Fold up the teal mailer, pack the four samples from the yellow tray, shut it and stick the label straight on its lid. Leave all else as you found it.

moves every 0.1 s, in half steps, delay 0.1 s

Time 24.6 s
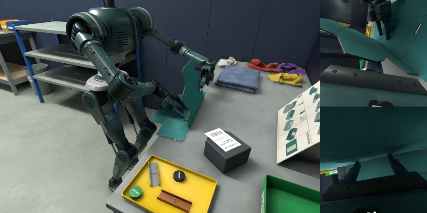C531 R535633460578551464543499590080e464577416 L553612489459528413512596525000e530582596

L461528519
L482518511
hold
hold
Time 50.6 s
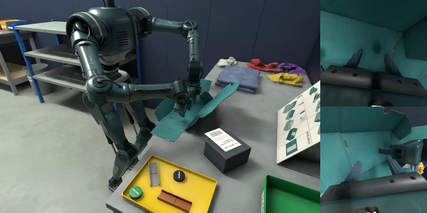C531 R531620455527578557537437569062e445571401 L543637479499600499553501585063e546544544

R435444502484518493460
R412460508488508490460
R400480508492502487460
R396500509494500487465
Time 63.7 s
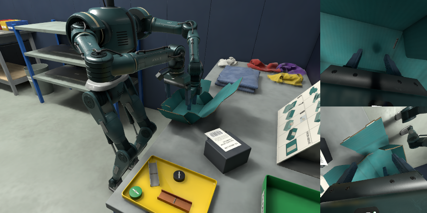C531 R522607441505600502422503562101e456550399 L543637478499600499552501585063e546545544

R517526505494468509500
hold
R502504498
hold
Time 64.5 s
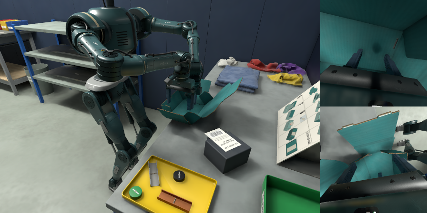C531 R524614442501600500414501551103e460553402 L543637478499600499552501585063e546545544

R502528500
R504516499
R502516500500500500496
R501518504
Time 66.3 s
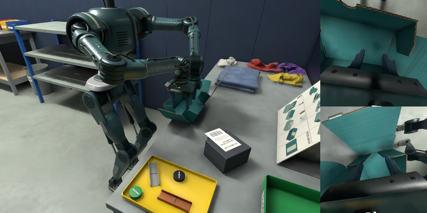C531 R524617445502600499414502550064e462554403 L542623479500600500552500585050e547534548

L508400509500496498469
L527428536497498492500
L550458562491498485500
L563486580488500480500
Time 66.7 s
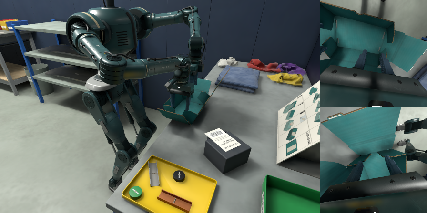C531 R524617445502600499414502550064e462554403 L546604484504600497550500586028e548524559

L568498583488500478500e500482602
L568504583488500478500
L566502583488500478500
L567502585488500478500
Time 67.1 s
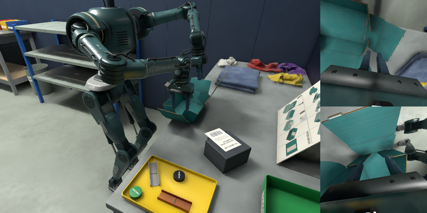C531 R524617445502600499414502550064e462554403 L560603502521597488550500586019e547522581

L566506583488500478500
L562524574487500476500
L555548557487500476500
L540576529488500478500e492558536
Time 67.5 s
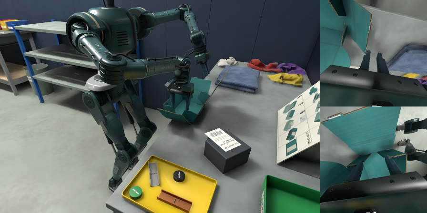C531 R524617445502600499414502550064e462554403 L573606519537590478550500586019e542528600

L523586502490500479500
L499552472494500487500
L478502449
L472470446
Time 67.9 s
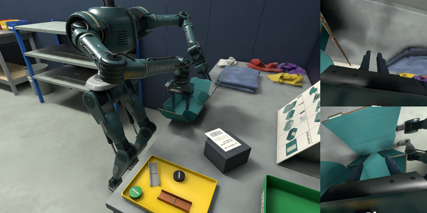C531 R524617445501600499414502550064e462554403 L575618517547584473551500586019e544537597

L473462452500498500505
L476464456e510482468
R498516500502500502495 L476468456500500500517e511476459
R500520502502500500500 L478476457e510486464
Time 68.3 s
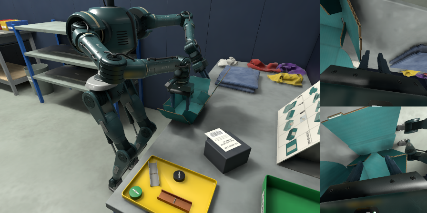C531 R524617445502600499414502550063e462555403 L569611508547584473550500587028e546533590

R502520502500500498486 L478484457500500500517e510494464
R502524502 L478496459e509502462
R502522502500498500486 L480500459e509498458
R500524502 L487502474
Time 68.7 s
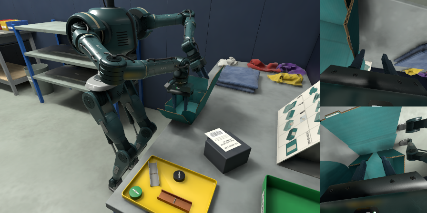C531 R525618445504600498414504550040e461555404 L564607499547584473550500587050e548532581

R500524502500500502487
R500526502 L502502498
R502522500502500502493
R502522500
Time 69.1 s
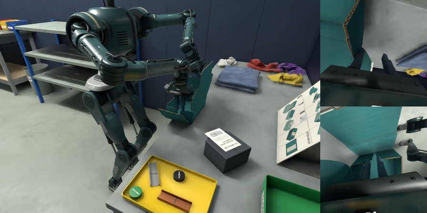C531 R525621446504600497414505550014e462556404 L563607497547584473550500587050e548532580

R502516498
hold
hold
L492504479500500500505
L481508461
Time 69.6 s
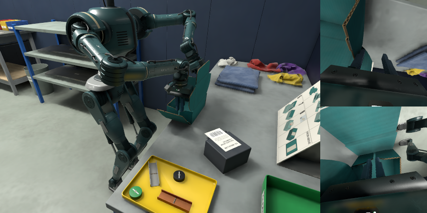C531 R525621446504600498414504550012e462556404 L563607497547584473550500587050e549532579

L475512452
L477516453500500500505
L478524455e500512447
Re498506500 L478530457
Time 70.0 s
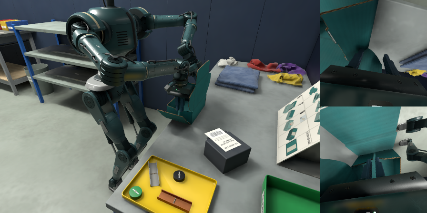C531 R525621446503600498414504550011e462557404 L558610487548584473550499587058e549535568

L484538466
L490546477
L494558491
L499556496500502502503
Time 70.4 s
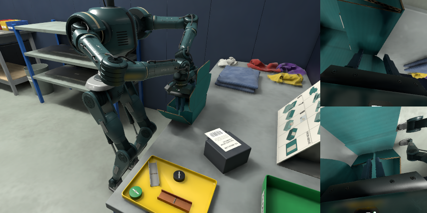C531 R525621446504600498414504550012e462556404 L555618482547584473550500587059e549540561

L502550500500502500503
L502542500500500500486
L502536502
L505532505502500500478
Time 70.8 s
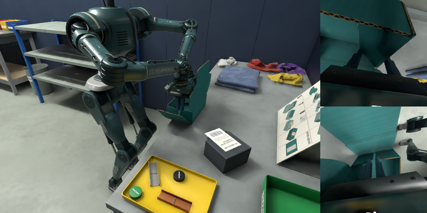C531 R525621446504600498414504550011e462556404 L554628481547584472550500586053e549546559

L505524505
L505514507500500500486
L508506511
L508502513
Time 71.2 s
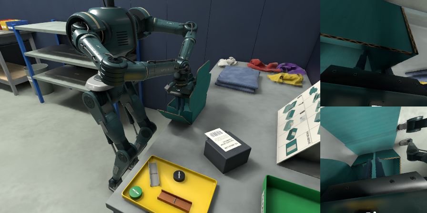C531 R525621446504600498414504550011e462556404 L555631483547584472551501586029e549548561

L510500512
hold
hold
L509500506502498500472
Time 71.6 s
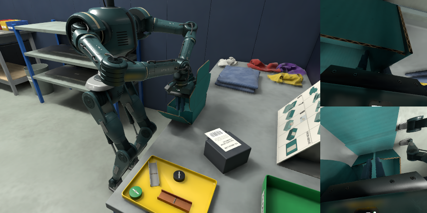C531 R525621446504600498414504550012e462556404 L555631484546584471551501586028e549548562

hold
hold
hold
hold
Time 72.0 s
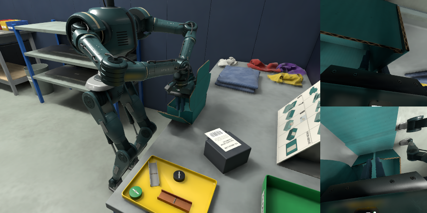C531 R525621446504600498414505550012e462556404 L556631484546584471550502586018e549548563

hold
hold
hold
L504504499
